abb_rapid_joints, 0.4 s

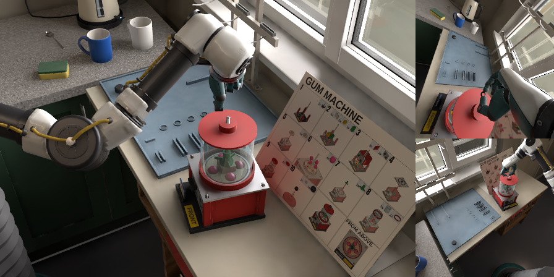R joints 40 70 72 88 -96 -42, 423 -600 289, 0 1 -100, 84 54 1, 5, tips 17 30 107, 19 56 108, 6 44 67, -10 41 60, -22 40 55. Torso joints 439. Base. Camera -346 -1048 969, 64 39 -66, 53 -85 0
MoveAbsJ [39.8,70.4,72.1,87.5,-96.1,-42.5], vmax, fine, tool0;
g_MoveTo 4.8;
Set_thumb [17.4,30.1,106.7];
Set_index [19.0,55.5,107.9];
Set_middle [6.1,44.1,67.3];
Set_ring [-10.2,41.3,60.4];
Set_little [-21.9,39.9,54.6];
Set_torso [439.4];
Set_base [0.0,0.0,0.0];

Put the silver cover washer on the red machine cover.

MoveAbsJ [52.3,65.2,58.7,75.1,-102.5,-50.9], vmax, fine, tool0;
g_MoveTo 0.0;
Set_thumb [17.0,31.3,105.6];
Set_index [20.1,50.4,105.0];
Set_middle [6.0,44.1,65.7];
Set_ring [-10.2,42.3,58.3];
Set_little [-20.9,40.9,53.6];
Set_base [0.1,0.0,0.0];
